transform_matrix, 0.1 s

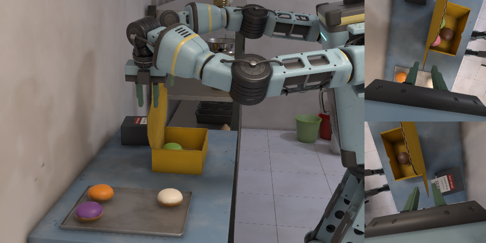R 625 -18 229, -1 22 -98, 100 6 0, 32. L 608 267 239, 2 -21 -98, -100 -6 -1, 32. Base. Camera 276 1469 589, 18 -93 -31, -98 -19 0
right matrix: -0.057 0.998 -0.012 0.625 0.975 0.058 0.215 -0.018 0.215 0.000 -0.977 0.229; gripper: 0.032
left matrix: 0.057 -0.998 0.021 0.608 -0.975 -0.060 -0.213 0.267 0.213 -0.008 -0.977 0.239; gripper: 0.032
base: 0.000 0.000 0.000

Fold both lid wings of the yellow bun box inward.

right matrix: -0.066 0.998 -0.014 0.630 0.974 0.067 0.215 -0.018 0.216 0.000 -0.976 0.217
left matrix: 0.063 -0.998 0.031 0.609 -0.975 -0.069 -0.211 0.260 0.212 -0.017 -0.977 0.225
